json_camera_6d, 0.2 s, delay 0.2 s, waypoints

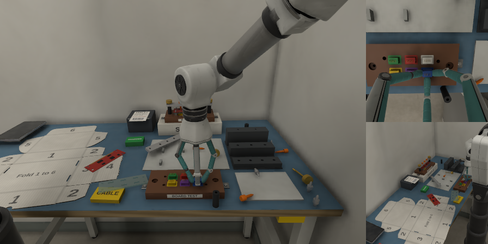R 42 171 594, 6 90 42, 85 18 -50, 12, tips 0 -16 199, 15 10 200, -3 3 195. Base. Camera 435, -4 -91 -41
{"arm": {"position": [0.042, 0.171, 0.594], "rotation": [0.526, -0.389, 0.757, 0.849, 0.179, -0.497], "gripper": 0.012, "thumb": [0.000, -0.016, 0.199], "index": [0.015, 0.010, 0.200], "middle": [-0.003, 0.003, 0.195]}, "base": [0.000, 0.000, 0.000]}

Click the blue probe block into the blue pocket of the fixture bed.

{"arm": {"position": [0.042, 0.176, 0.595], "rotation": [0.525, -0.393, 0.755, 0.849, 0.183, -0.495], "gripper": 0.000, "thumb": [0.000, -0.005, 0.196], "index": [0.002, -0.006, 0.194], "middle": [-0.002, 0.001, 0.194]}, "base": [0.000, 0.000, -0.001]}
